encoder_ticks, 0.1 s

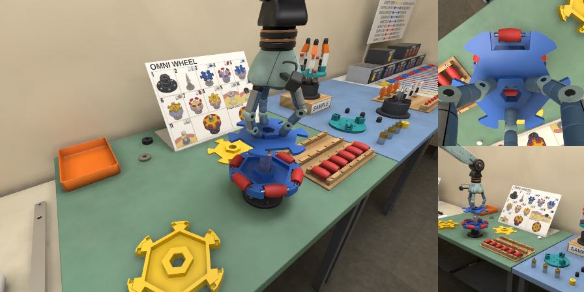R joints 23 13 99 5 58 -45, 423 -178 184, 0 0 -100, 94 35 0, 43, tips 0 -30 146, 26 14 146, -25 14 146. Torso joints 211. Base. Camera 214 167 376, 62 -60 -51, -71 -71 -2
2309,2198,3176,2100,2713,1531,43,0,-30,146,26,14,146,-25,14,146,211,0,0,2048

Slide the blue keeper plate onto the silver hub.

2309,2201,3179,2100,2707,1533,28,0,-19,142,13,5,140,-12,7,140,211,0,0,2048
